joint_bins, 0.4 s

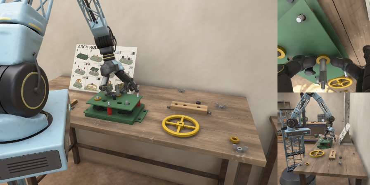R joints -65 31 -8 118 -17 41 52, 393 410 82, 14 -27 -95, 94 34 4, 32, tips 0 -30 158, 30 104 172, 0 26 160, -30 97 174. Torso joints 496. Base. Camera 244 -537 510, 24 88 -40, 96 -27 -1

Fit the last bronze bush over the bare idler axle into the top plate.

128 124 128 128 128 131 127 60 128 129 128 128 136 123 128 128 128 128 142 118 128 128 128 128
